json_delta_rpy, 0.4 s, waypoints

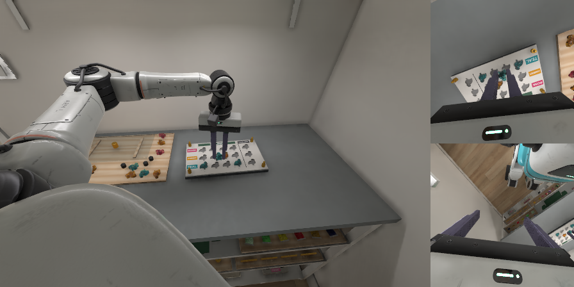R 293 -231 383, 0 0 -100, 0 100 0, 128. L 462 346 77, -1 0 -100, -61 80 0, 23. Base. Head 43 39. Camera 133 58 486, 57 53 -63, 68 -73 0

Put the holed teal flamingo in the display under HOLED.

{"right": {"position": {"x": -0.1, "y": -0.1, "z": 0.1}, "rotation": {"roll": 0.1, "pitch": 0.1, "yaw": 0.0}}, "left": {"position": {"x": 76.8, "y": -65.0, "z": -6.8}, "rotation": {"roll": 0.1, "pitch": -0.7, "yaw": -21.2}, "grip": 0.00}, "base": {"forward": -0.1, "left": 0.0, "turn_left": 0.0}}
